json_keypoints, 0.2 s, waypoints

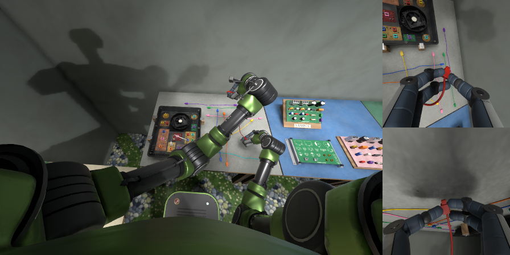R 510 -310 25, 34 43 -83, -79 62 0, 8, tips 0 -14 129, 12 11 131, -12 11 130. L 626 -172 303, 46 28 -84, 88 -23 40, 0, tips 0 10 147, 12 -11 144, -12 1 139. Base. Camera 101 2 792, 52 3 -85, 6 -100 0
{"right": {"points": [468.9, -362.5, 124.7, 520.6, -318.9, 24.6, 498.8, -301.9, 24.6], "thumb": [0.0, -13.8, 128.7], "index": [11.5, 10.6, 130.6], "middle": [-11.5, 11.4, 130.3]}, "left": {"points": [570.4, -205.9, 403.8, 634.4, -174.6, 306.8, 616.7, -169.9, 298.7], "thumb": [0.0, 9.6, 146.6], "index": [11.5, -11.0, 144.2], "middle": [-11.5, 1.4, 138.6]}, "base": [0.0, 0.0, 0.000]}

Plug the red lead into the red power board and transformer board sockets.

{"right": {"points": [468.8, -362.1, 114.1, 517.6, -316.5, 13.8, 501.9, -304.2, 13.8], "thumb": [0.0, -10.8, 127.7], "index": [11.5, 7.6, 129.6], "middle": [-11.5, 7.4, 128.3]}, "left": {"points": [569.5, -207.5, 413.7, 633.6, -175.9, 316.8, 615.9, -171.2, 308.7], "thumb": [0.0, -10.7, 136.5], "index": [11.5, 11.5, 132.1], "middle": [-11.5, 5.1, 136.0]}}
